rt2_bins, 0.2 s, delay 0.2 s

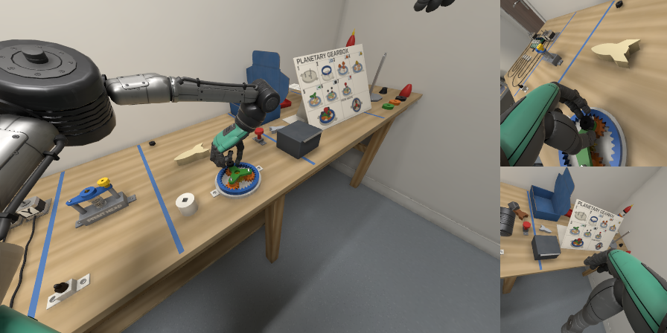R 521 -142 388, 0 1 -100, 99 16 1, 96, tips 15 -12 123, 21 106 124, 4 106 125, -13 107 122, -28 104 102. L 572 205 56, 1 1 -100, 36 -93 -1, 28, tips 15 -26 124, 24 -68 125, 6 -68 126, -10 -40 66, -21 -39 59. Base. Camera 206 23 383, 72 23 -66, 25 -97 -7

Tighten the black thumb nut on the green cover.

0 128 128 128 128 128 128 0 128 128 128 128 128 128 128 128 128 128 128 128 128 128 128 128 128 128 128 128 116 243 129 126 127 128 129 128 128 129 127 128 128 128 128 128 128 128 128 128
